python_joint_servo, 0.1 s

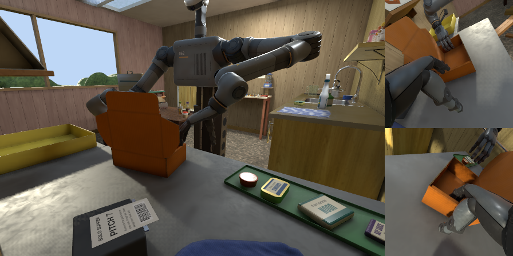R joints 26 28 -30 89 72 -83 -64, 510 -101 36, -5 0 -100, -14 99 1, 61, tips 17 9 124, 27 85 125, 6 86 125, -16 86 121. L joints 29 88 -51 124 102 -38 -35, 449 226 124, -4 -5 -100, -40 92 -3, 95, tips 17 8 123, 29 -102 125, 6 -105 125, -18 -102 122. Torso joints 721. Base. Camera 966 524 339, -82 -51 -27, -53 85 1
right.servo_j([0.448, 0.491, -0.515, 1.562, 1.256, -1.457, -1.109])
right.gripper.move(0.061)
right.move_thumb(0.017, 0.009, 0.124)
right.move_index(0.027, 0.085, 0.125)
right.move_middle(0.006, 0.086, 0.125)
right.move_ring(-0.016, 0.086, 0.121)
left.servo_j([0.510, 1.529, -0.887, 2.167, 1.777, -0.662, -0.607])
left.gripper.move(0.095)
left.move_thumb(0.017, 0.008, 0.123)
left.move_index(0.029, -0.102, 0.125)
left.move_middle(0.006, -0.105, 0.125)
left.move_ring(-0.018, -0.102, 0.122)
torso.move(0.721)
base.move(0.000, 0.000, 0.000)

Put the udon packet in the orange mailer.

right.servo_j([0.456, 0.518, -0.486, 1.640, 1.279, -1.506, -1.049])
right.gripper.move(0.060)
right.move_thumb(0.016, 0.009, 0.124)
right.move_index(0.027, 0.085, 0.124)
left.servo_j([0.453, 1.621, -0.887, 2.192, 1.735, -0.547, -0.481])
left.gripper.move(0.094)
left.move_thumb(0.017, 0.009, 0.123)
left.move_middle(0.006, -0.103, 0.125)
left.move_ring(-0.017, -0.103, 0.121)
